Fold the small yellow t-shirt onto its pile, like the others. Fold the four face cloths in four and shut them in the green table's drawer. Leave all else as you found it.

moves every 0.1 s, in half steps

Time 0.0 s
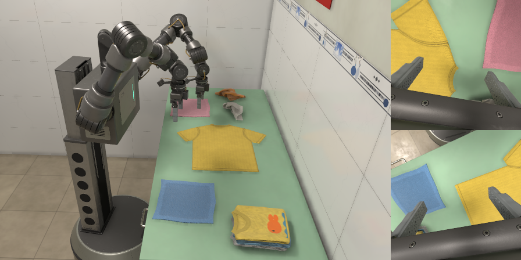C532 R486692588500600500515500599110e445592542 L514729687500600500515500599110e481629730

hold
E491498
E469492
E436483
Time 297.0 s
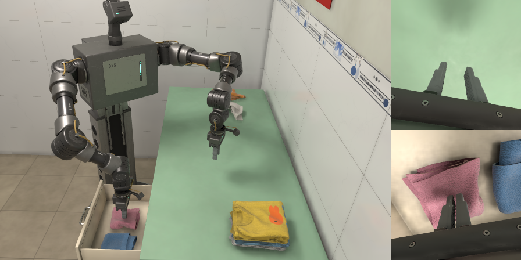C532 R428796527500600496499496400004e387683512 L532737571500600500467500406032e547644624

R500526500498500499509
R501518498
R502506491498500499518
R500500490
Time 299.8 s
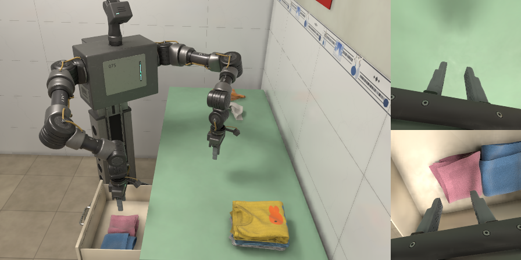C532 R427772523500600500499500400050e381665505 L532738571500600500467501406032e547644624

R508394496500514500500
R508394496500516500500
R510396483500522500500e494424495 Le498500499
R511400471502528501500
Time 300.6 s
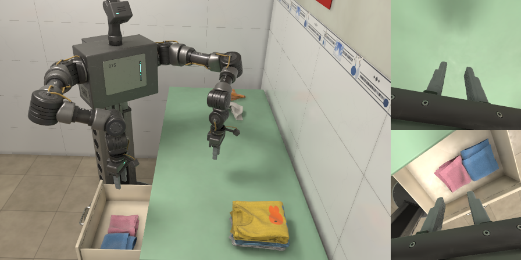C532 R431734515501600500469500405040e377640504 L532738571500600500467500406032e547644624

hold
hold
hold
hold
B500500501
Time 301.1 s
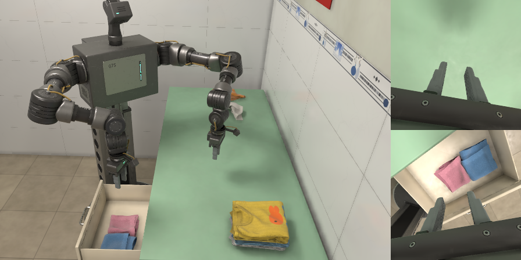C532 R431734515500600500468500405040e377640504 L532738571500600500467500406032e547644624

B500500507
B500500516
B500500525
R503498502 L503500502 B500500533
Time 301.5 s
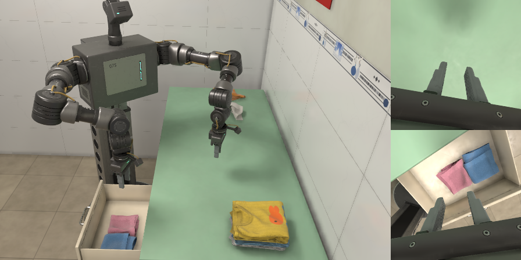C532 R436734516500600500472500404040e382640503 L534737576500600501471501404032e547644630

L502500504 B500500541
B500500549
R501500501 L500500503 B500500555
B500500562
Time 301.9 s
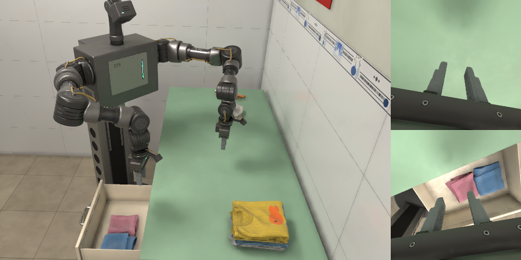C532 R451734520500600500483500401040e402640501 L542737591500600501482501402032e549644649

B500500568
L501500502 B500500574
B500500576
R501498502 B500500581
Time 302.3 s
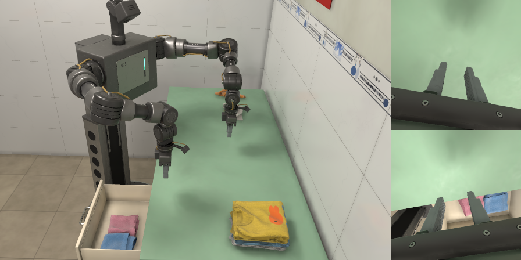C532 R476734533500600500503500400040e433640504 L551738620500600501501501400032e546644679

B500500584
L499500503 B500500585
B500500588
B500500588
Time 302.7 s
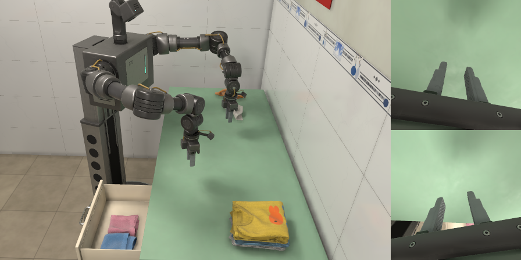C532 R505734557500600500530500405040e467640516 L553738662500600501529501404032e534644714

B500500587
R498500500 B500500585
B500500585
B500500580
